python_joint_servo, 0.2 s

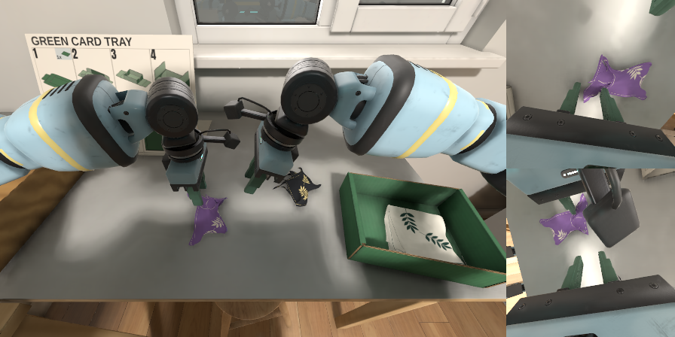R joints 126 25 -81 102 96 -76 -12, 503 5 847, 2 38 -92, 100 0 2, 30. L joints 124 32 -84 104 90 -96 -17, 508 122 801, -1 0 -100, -100 -1 1, 37. Torso joints 251. Base. Head 0 46. Camera 241 0 1152, 70 0 -72, 0 -100 0
right.servo_j([2.207, 0.434, -1.417, 1.788, 1.669, -1.334, -0.216])
right.gripper.move(0.030)
left.servo_j([2.170, 0.560, -1.462, 1.822, 1.573, -1.671, -0.300])
left.gripper.move(0.037)
torso.move(0.251)
base.move(0.000, 0.000, 0.000)
head.move(-0.001, 0.799)

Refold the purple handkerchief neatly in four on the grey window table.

right.servo_j([2.203, 0.435, -1.417, 1.789, 1.667, -1.330, -0.217])
left.servo_j([2.172, 0.559, -1.461, 1.824, 1.575, -1.673, -0.297])
